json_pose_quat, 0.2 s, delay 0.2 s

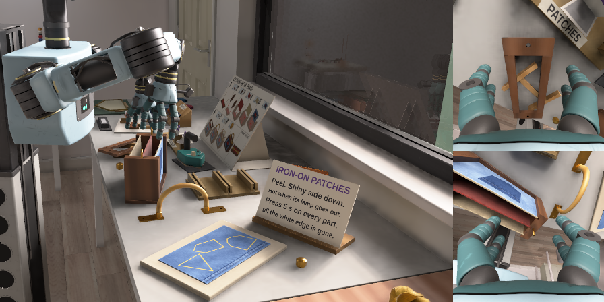R 309 -4 203, -16 -9 -98, 54 -84 -1, 85, tips 19 -51 131, 19 50 131, -19 51 131, -19 -50 131. L 210 463 72, -1 -1 -100, 80 -60 0, 112, tips 19 66 131, 19 -66 131, -19 -66 131, -19 66 131. Base. Camera 454 -1376 603, 3 95 -32, 100 -2 3
{"right": {"position": [0.309, -0.004, 0.203], "rotation": [0.021, 0.956, 0.278, -0.087], "gripper": 0.085, "thumb": [0.019, -0.051, 0.131], "index": [0.019, 0.050, 0.131], "middle": [-0.019, 0.051, 0.131], "ring": [-0.019, -0.050, 0.131]}, "left": {"position": [0.210, 0.463, 0.072], "rotation": [0.001, 0.895, 0.446, -0.005], "gripper": 0.112, "thumb": [0.019, 0.066, 0.131], "index": [0.019, -0.066, 0.131], "middle": [-0.019, -0.066, 0.131], "ring": [-0.019, 0.066, 0.131]}, "base": [0.000, 0.000, 0.000]}

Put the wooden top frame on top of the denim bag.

{"right": {"position": [0.353, -0.049, 0.221], "rotation": [-0.005, 0.989, -0.029, -0.147], "thumb": [0.019, -0.050, 0.131], "index": [0.019, 0.051, 0.131]}, "left": {"position": [0.209, 0.463, 0.068], "rotation": [0.001, 0.896, 0.445, 0.000]}}
